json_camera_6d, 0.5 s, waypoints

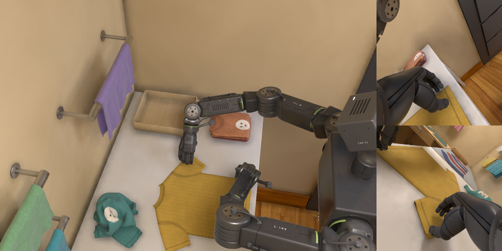R 12 130 1616, 0 66 75, -19 73 -65, 31, tips 13 18 104, 18 61 105, 3 61 105, -10 62 102, -23 63 91. L 231 215 1540, 0 66 75, -19 73 -65, 24, tips 13 -21 104, 18 -57 105, 3 -57 105, -10 -58 102, -23 -60 91. Base. Camera 2121, 0 -67 -75
{"right": {"position": [0.012, 0.130, 1.616], "rotation": [0.981, 0.143, -0.131, -0.194, 0.734, -0.651], "gripper": 0.031, "thumb": [0.013, 0.018, 0.104], "index": [0.018, 0.061, 0.105], "middle": [0.003, 0.061, 0.105], "ring": [-0.010, 0.062, 0.102], "little": [-0.023, 0.063, 0.091]}, "left": {"position": [0.231, 0.215, 1.540], "rotation": [0.981, 0.145, -0.128, -0.194, 0.733, -0.652], "gripper": 0.024, "thumb": [0.013, -0.021, 0.104], "index": [0.018, -0.057, 0.105], "middle": [0.003, -0.057, 0.105], "ring": [-0.010, -0.058, 0.102], "little": [-0.023, -0.060, 0.091]}, "base": [0.000, 0.000, 0.000]}

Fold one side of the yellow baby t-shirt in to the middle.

{"right": {"position": [0.012, 0.130, 1.616], "rotation": [0.981, 0.144, -0.130, -0.194, 0.735, -0.650], "gripper": 0.031, "thumb": [0.013, 0.017, 0.104], "index": [0.018, 0.061, 0.105], "middle": [0.003, 0.061, 0.105], "ring": [-0.010, 0.062, 0.102], "little": [-0.023, 0.063, 0.091]}, "left": {"position": [0.233, 0.215, 1.539], "rotation": [0.981, 0.146, -0.127, -0.193, 0.733, -0.652], "gripper": 0.024, "thumb": [0.013, -0.021, 0.105], "index": [0.018, -0.057, 0.105], "middle": [0.003, -0.058, 0.105], "ring": [-0.010, -0.058, 0.102], "little": [-0.023, -0.060, 0.092]}, "base": [0.000, 0.000, 0.000]}
